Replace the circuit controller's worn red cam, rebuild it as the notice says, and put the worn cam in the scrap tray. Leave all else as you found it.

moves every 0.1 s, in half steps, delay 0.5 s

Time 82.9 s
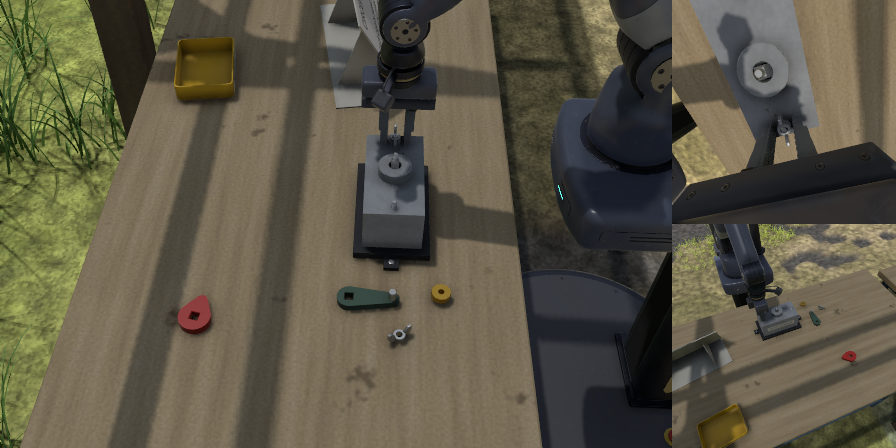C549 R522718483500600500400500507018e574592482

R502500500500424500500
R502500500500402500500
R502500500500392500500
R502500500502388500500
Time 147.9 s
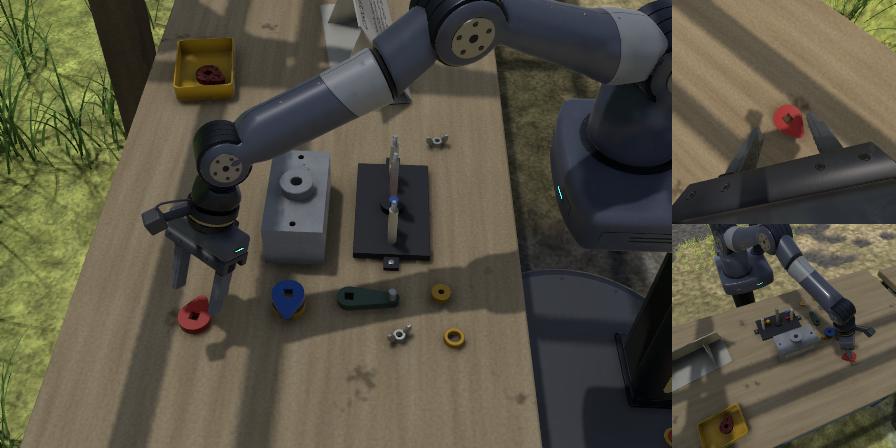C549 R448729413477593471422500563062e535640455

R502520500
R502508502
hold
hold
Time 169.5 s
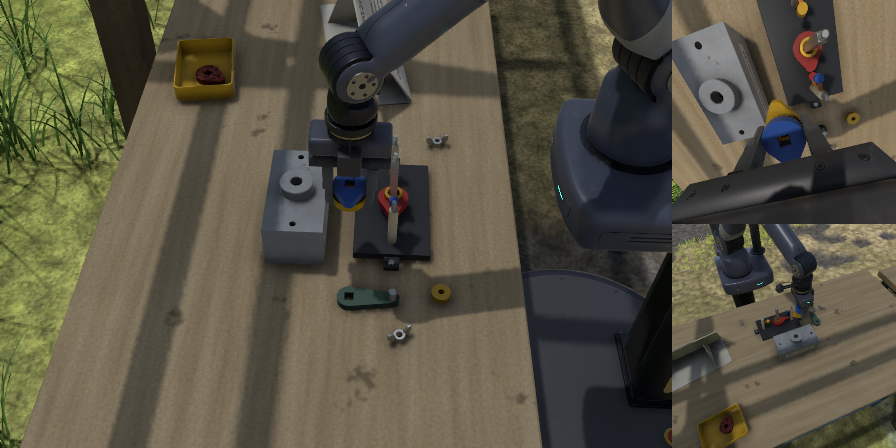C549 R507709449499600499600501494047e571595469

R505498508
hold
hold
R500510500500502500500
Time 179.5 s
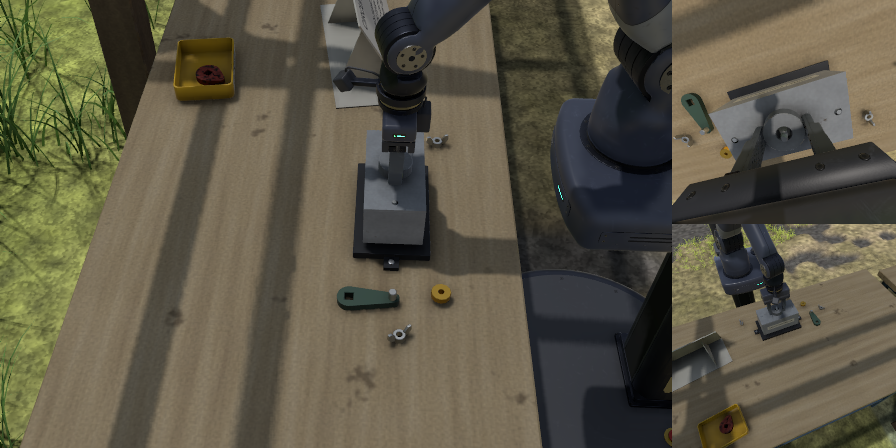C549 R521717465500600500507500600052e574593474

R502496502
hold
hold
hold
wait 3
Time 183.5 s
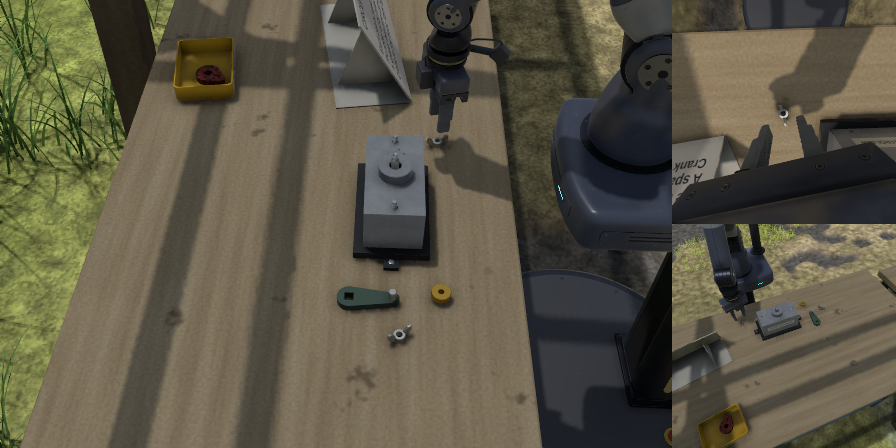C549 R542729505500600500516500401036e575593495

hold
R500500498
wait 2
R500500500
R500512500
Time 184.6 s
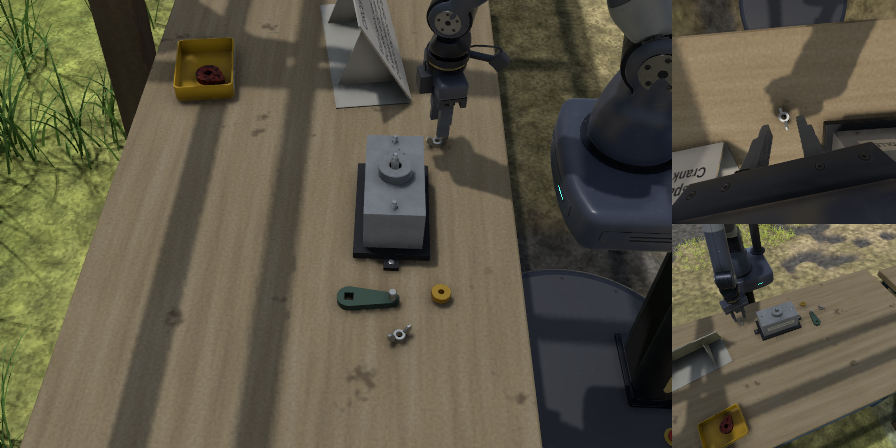C549 R542730505500600500515500401036e573594495

hold
hold
R500498500500500502464
hold
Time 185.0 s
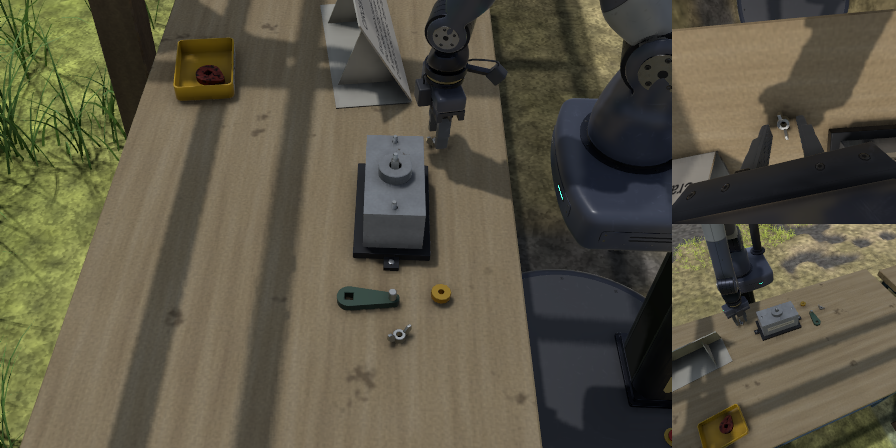C549 R542739505500600500515500401036e565599498

R500500502500500500500
hold
hold
hold
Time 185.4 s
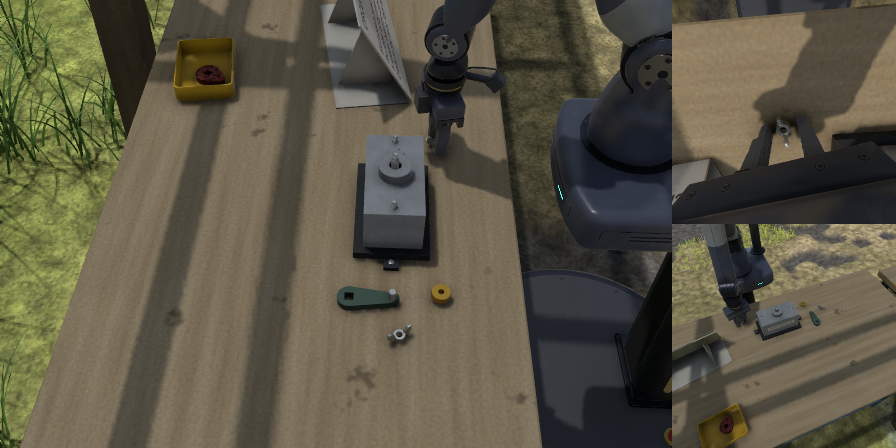C549 R542740505500600500515500401036e564600498

hold
hold
R502480500
R500458498500496500500
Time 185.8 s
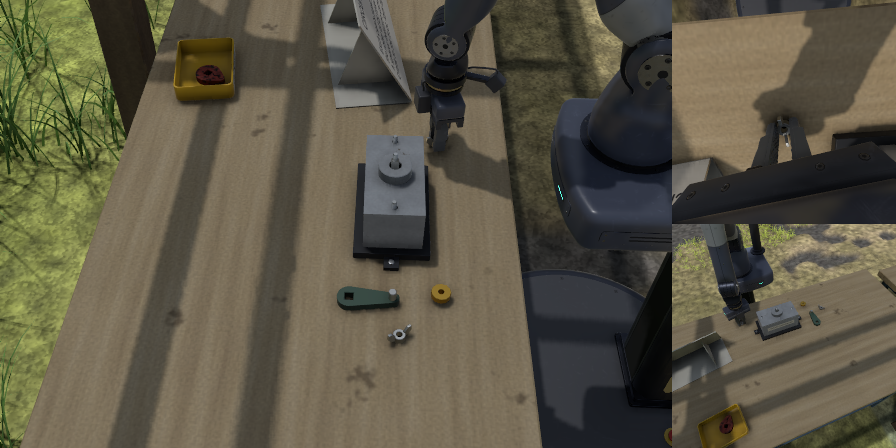C549 R542740505500600500515500401017e564600498

R497438492500478500500
R491428487500454500500
R482436482500430500500
R477454476502412498500
R475468472502400498500
R473476471500394500500
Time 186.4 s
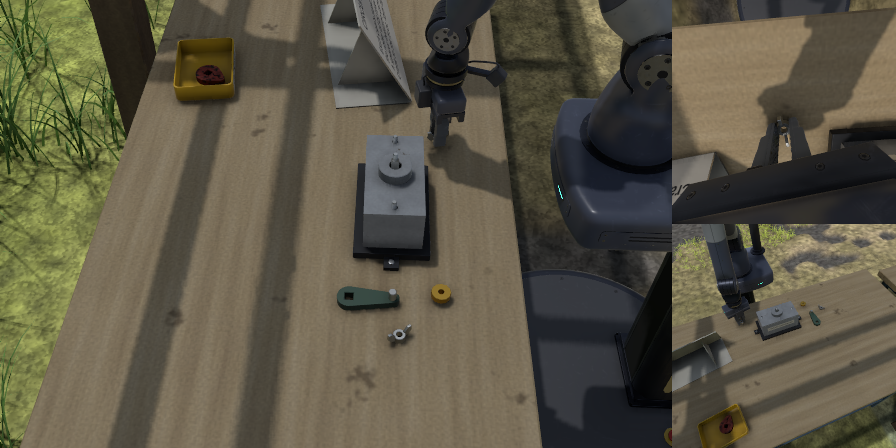C549 R542734504500600500518500402017e572595495

R473480471500392500500
R473482471500392500500
R473482471500392500500
R473480471500390500500
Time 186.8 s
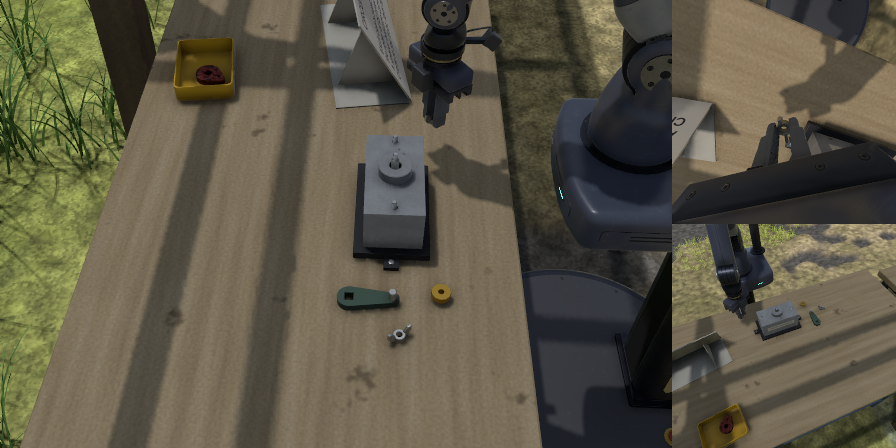C549 R538722500500600500569500427017e580590490

R473480471500390500500
R473480471500392500500
R473482471500392500500
R475482474500398500500
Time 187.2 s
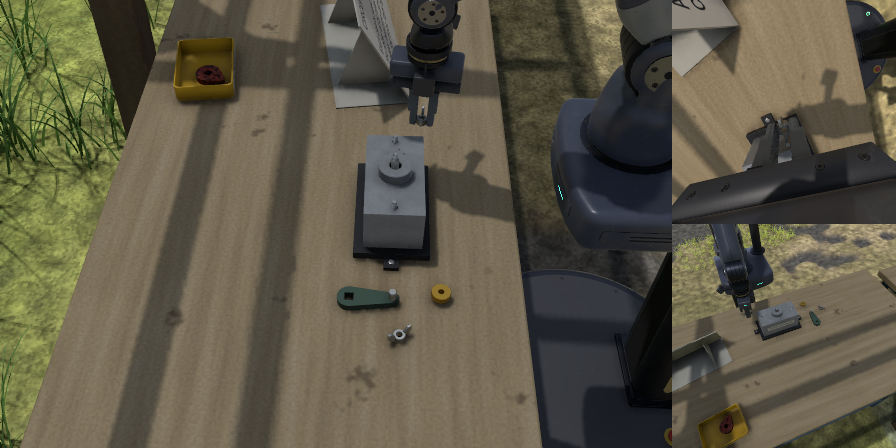C549 R531717492500600500599500510017e580590486

R482486480500422500500
R489490487500450500500
R495496494500476500500
hold
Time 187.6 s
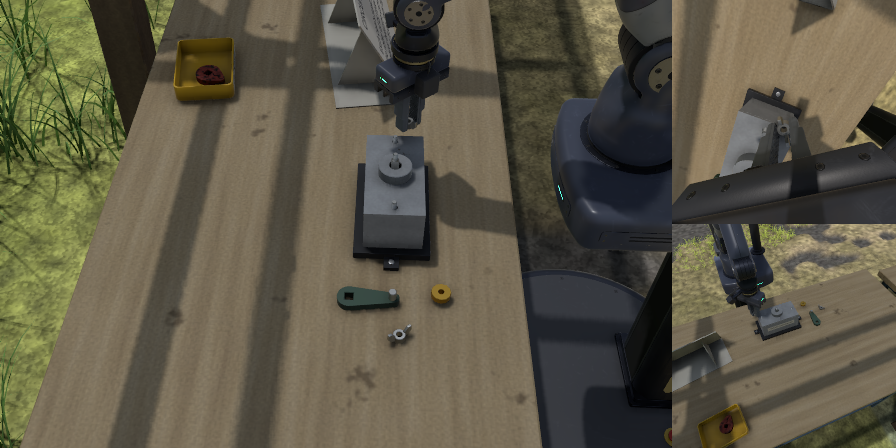C549 R525713487500600500568500573017e579590483

hold
hold
hold
hold
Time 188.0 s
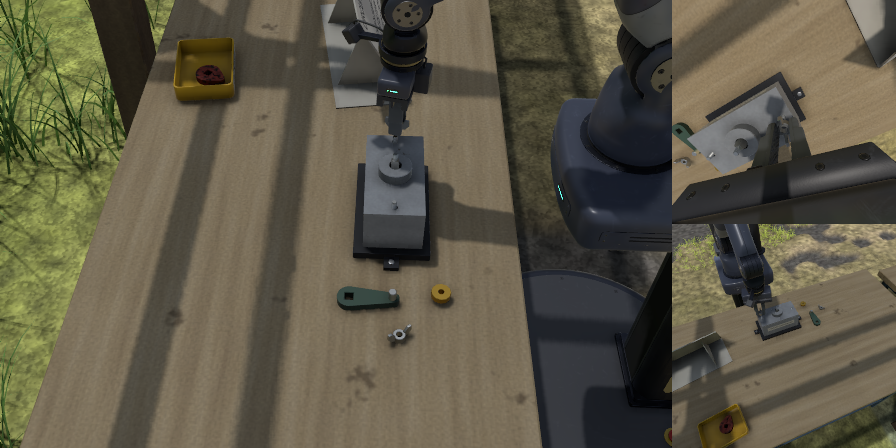C549 R522711482500600500523500597017e579590482

R502498502
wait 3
R502510502
R502520502
R502520502
R502518500
R500516500
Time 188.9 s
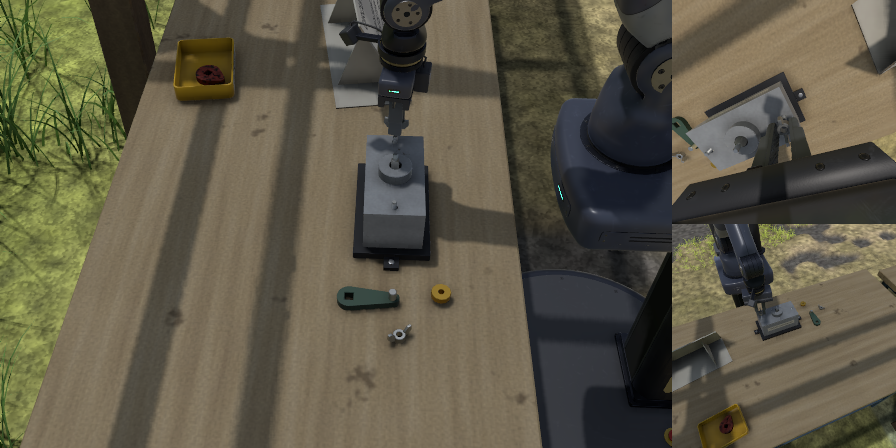C549 R522711483500600500522500598017e579590482

R500514500
R502508502
hold
hold
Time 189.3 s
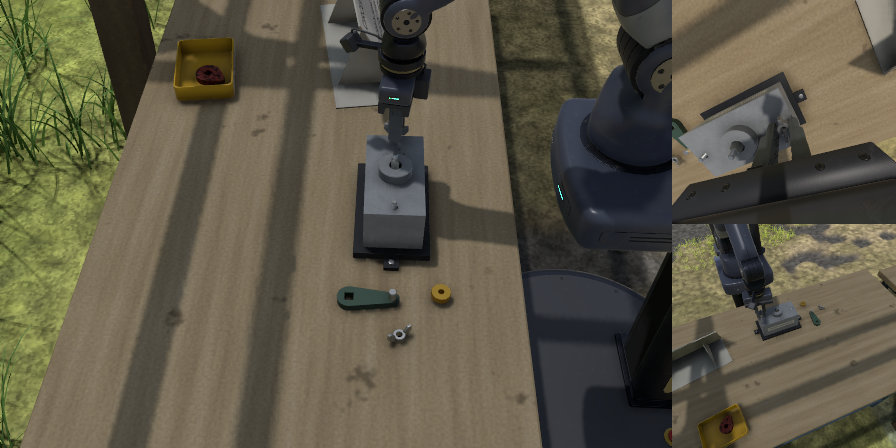C549 R522715483500600500522500598017e576591482

R502506502500528500500
R502506502500560500500
R502506502498588500500
R502506502498606500500
R502506502500616500500
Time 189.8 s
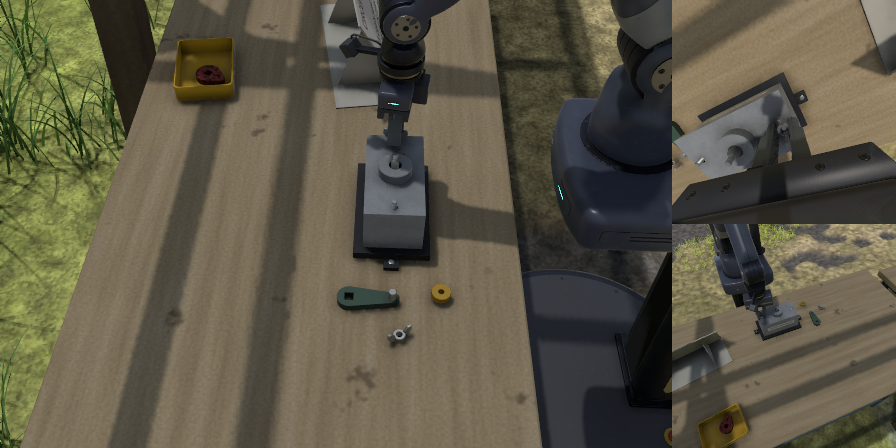C549 R522716483500600500522500598017e575592482

R502506502500620500500
R502506502498618500500
R502506502498618500500
R502506502498620500500
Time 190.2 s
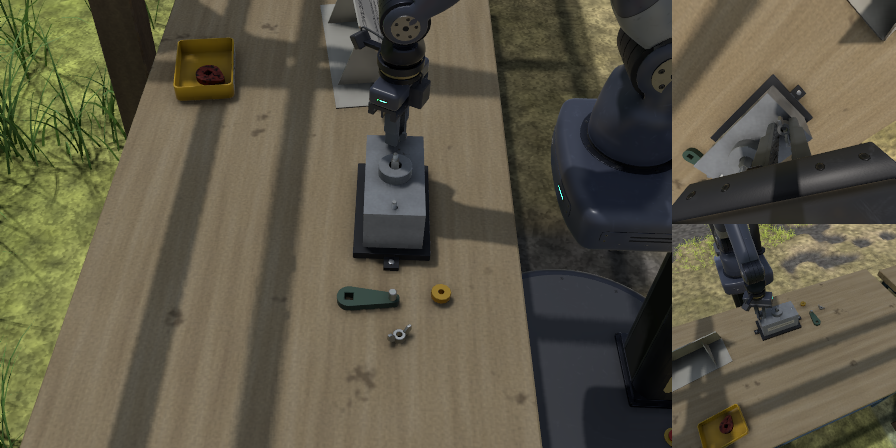C549 R522717483500600500574500567017e575592482

R502506502500618500500
R502506502500618500500
R502506502498620500500
R504506502498618500500
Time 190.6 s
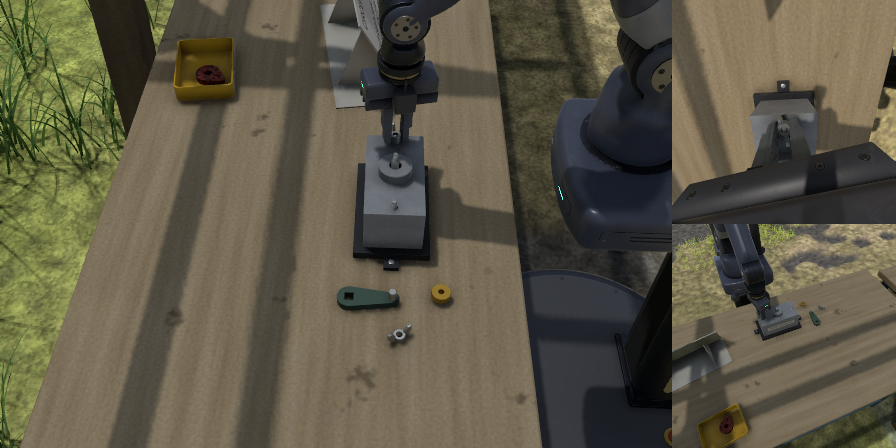C549 R522717483500600500599500484017e575592482

R504506502500618500500
R504506502500618500500
R504506502498622500500
R504506502498618500500
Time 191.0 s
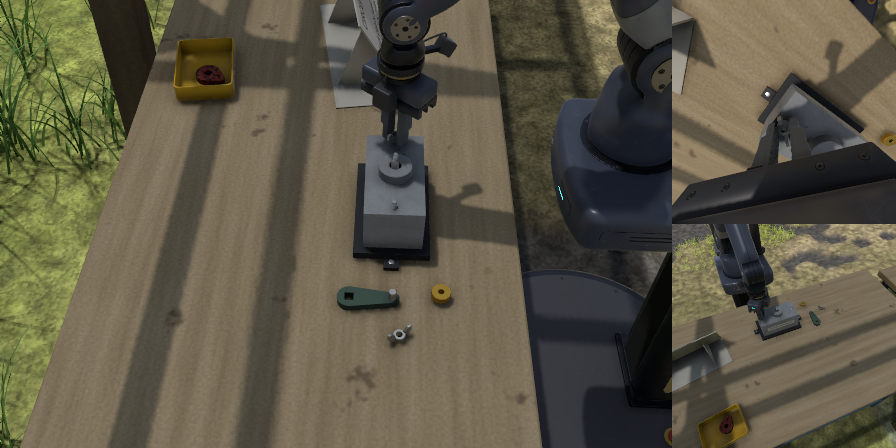C549 R522717483500600500559500419017e575592482

R504506500498618500500
R504506500498620500500
R504506500498622500500
R502506500498618500500
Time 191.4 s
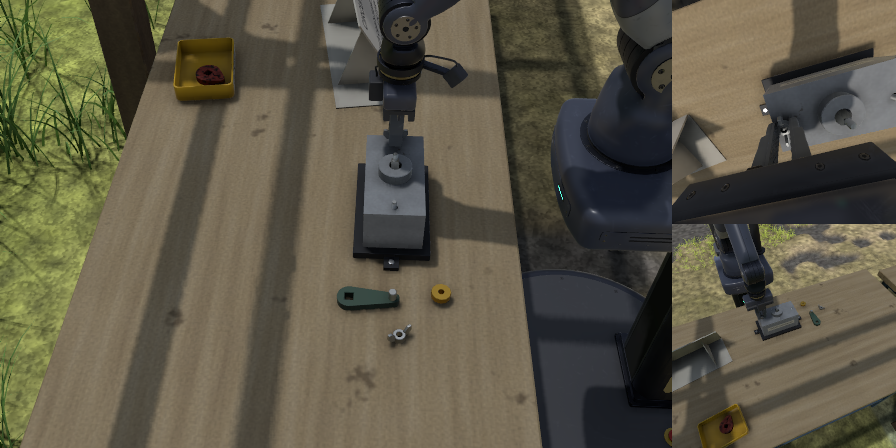C549 R522717483500600500474500404017e575592482

R502506500498618500500
R502506500498622500500
R502506500498620500500
R502506500498620500500
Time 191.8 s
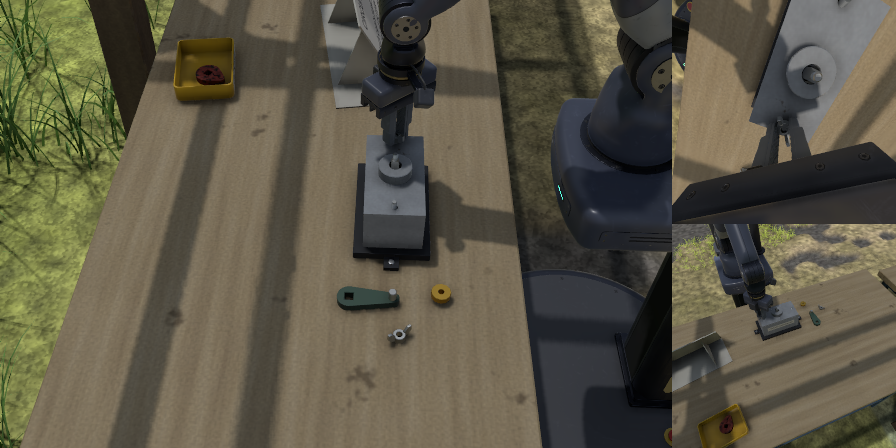C549 R522717483500600500408500460017e575592482

R502506500498616500500
R502506500500600500500
R502504500500576500500
R502500500500542500500
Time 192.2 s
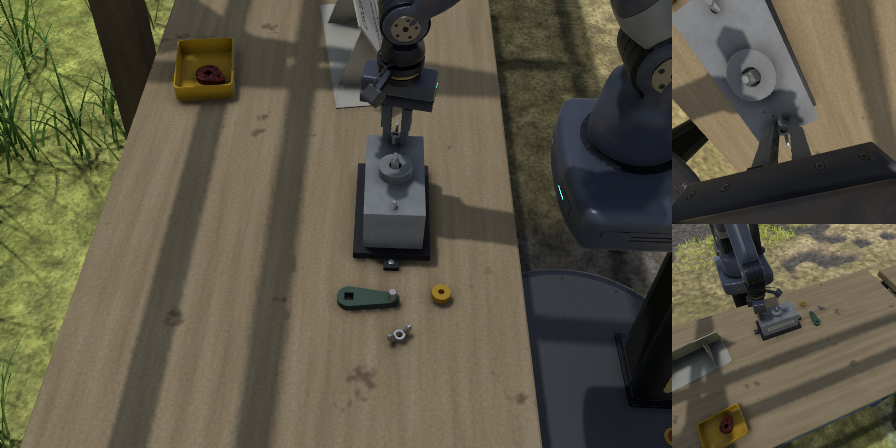C549 R522717483500600500411500546017e574592482

R502496500500514500500
R502494500
hold
hold
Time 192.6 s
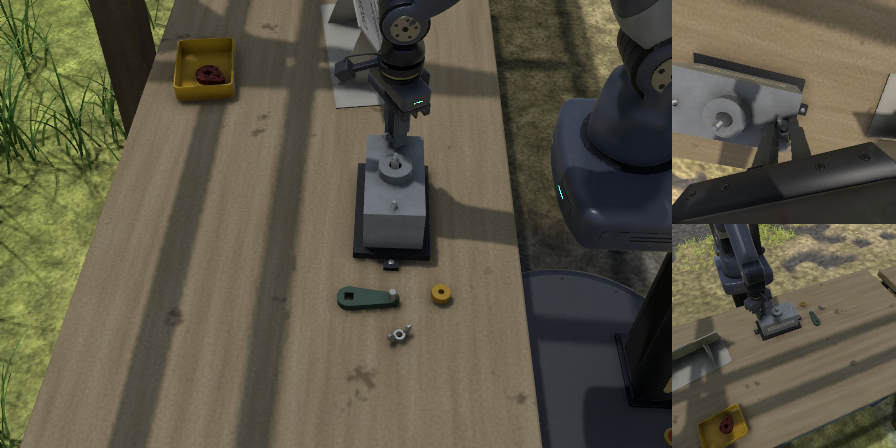C549 R522717483500600500475500597017e574592482

R502498500
hold
hold
hold
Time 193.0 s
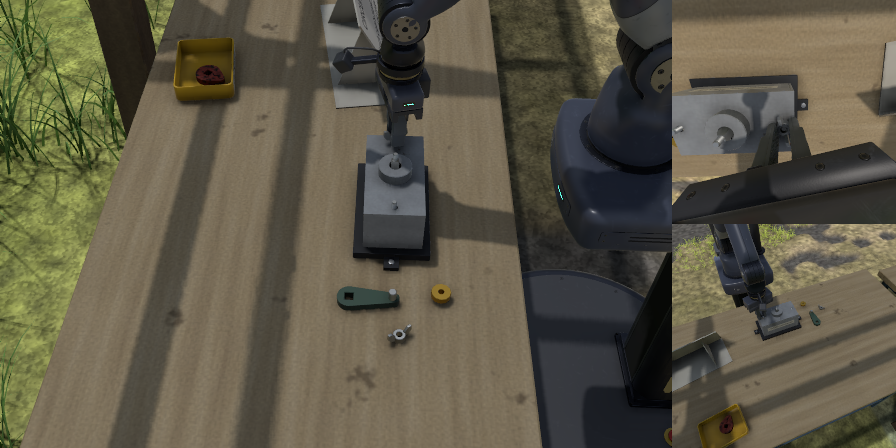C549 R522717483500600500481500598017e575592482

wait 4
R502496500500472500530
R502496500500438500500
R502496500500412500500
R502498502500394500500
R502500502500384500500
R502500502500380500500
R500500502500382500500
R500500502502382500500
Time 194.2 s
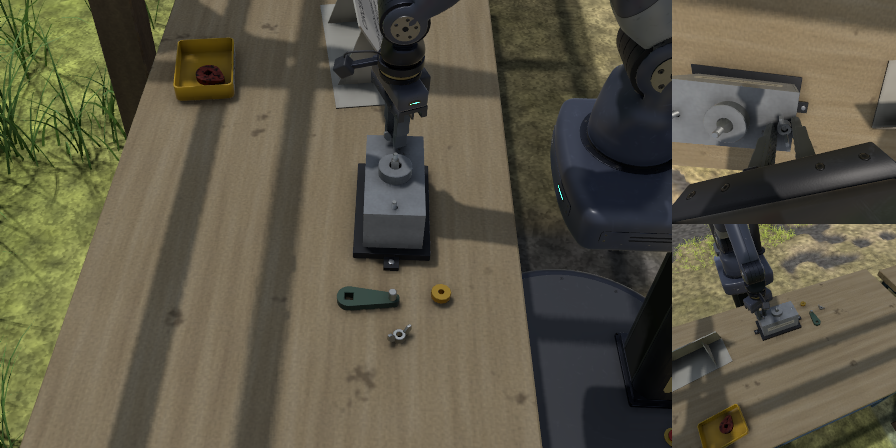C549 R522716482500600500444500583036e575592482

R502500500502384500500
R502500500500382500500
R500500502500384500500
R502500502502384500500
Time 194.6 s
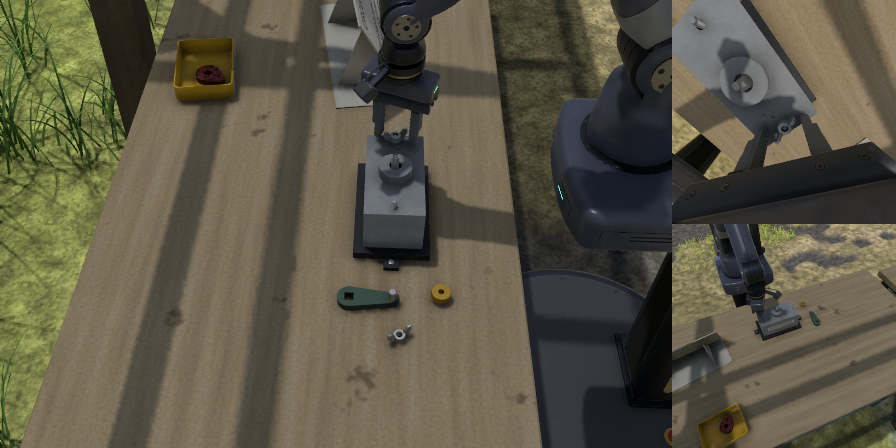C549 R522716483500600500400500508047e575592482

R502500500502384500500
R502500500502384498500
R500500502502382498500
R500500502500382500500
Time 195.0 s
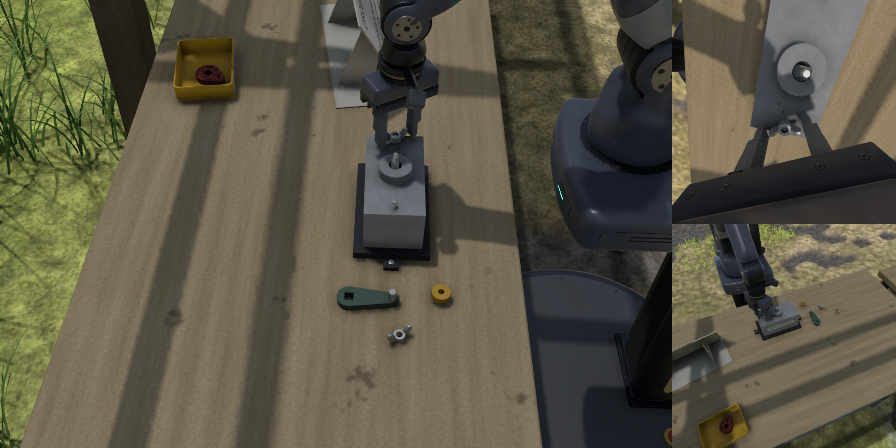C549 R522717483500600500424499435047e575592482

R502500500500384500500
R502500500500382500500
R500500500502380500500
R500500502502380500500
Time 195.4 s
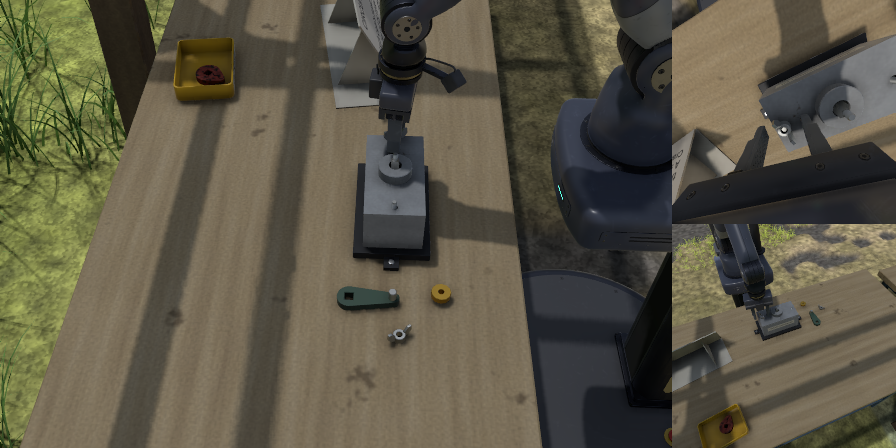C549 R522717483500600500502500400047e575592482

R502500502500384500500
R502500502500380500500
R502498500502382500500
R502498500502380500500
